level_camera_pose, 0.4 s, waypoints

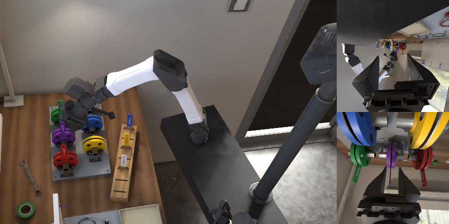R -204 1245 901, -60 79 -11, 17 -1 -99, 32. L 280 1233 543, -68 43 59, -58 18 -79, 75. Camera 1384, 10 77 63, 99 -13 0
R449811475440579489517499401032 L570808386432543559442518421075

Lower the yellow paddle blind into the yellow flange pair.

R467804475435576497506501400032
